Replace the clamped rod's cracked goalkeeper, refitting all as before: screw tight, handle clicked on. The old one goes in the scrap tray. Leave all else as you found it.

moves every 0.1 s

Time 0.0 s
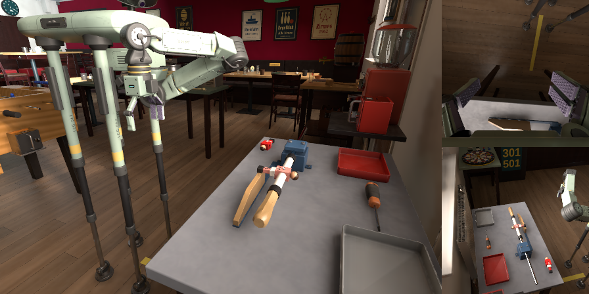C521 R441551433500600500534500594120e510502490

hold
B502498499
B507493498
B515486497
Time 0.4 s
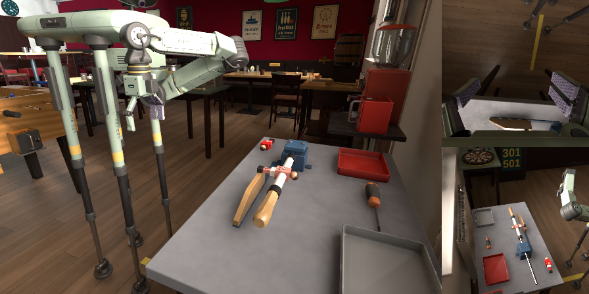C521 R442551430500600500535500594120e511502488

B523478495
B529472493
B534467491
B538463490
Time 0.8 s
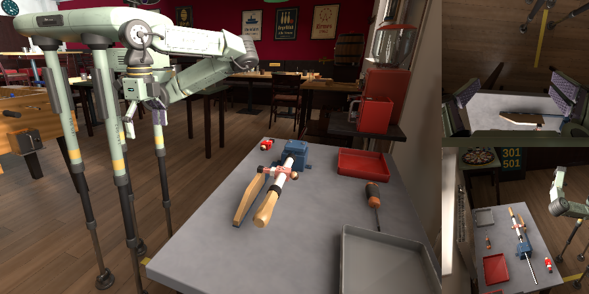C521 R447551413500600500537500593120e517502471

B541460490
B542459490
B543459490
B541461490
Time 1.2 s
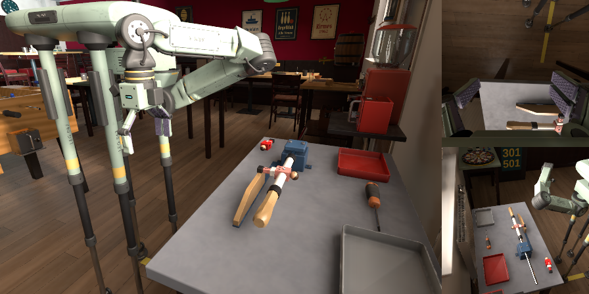C521 R455551388500600500539500592120e526502444

B538463491
B533467492
B528472493
B522479494
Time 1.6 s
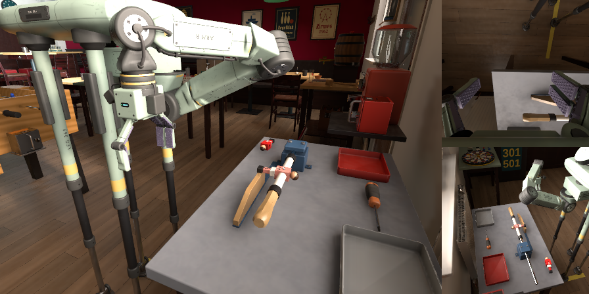C521 R459551369500600500542500591120e532502422

B515485496
B508493498
hold
hold
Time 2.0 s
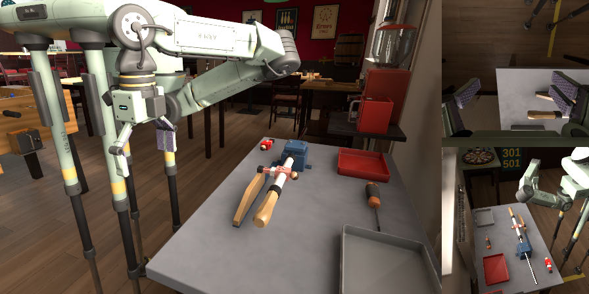C521 R461551365500600500542500591120e534502415

hold
hold
hold
hold
R508502501500494500460
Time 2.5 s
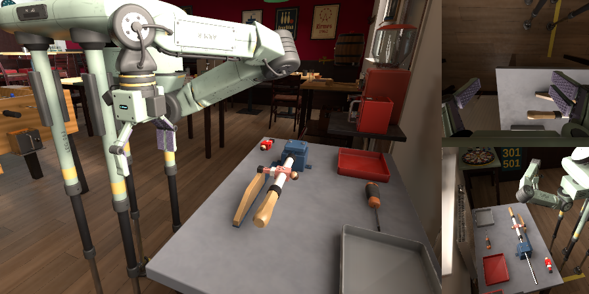C521 R461551365500600500542500591120e534502416

R519505502500487500460
R533508503500478500460
R543510504500470500460
R550512504500465500460
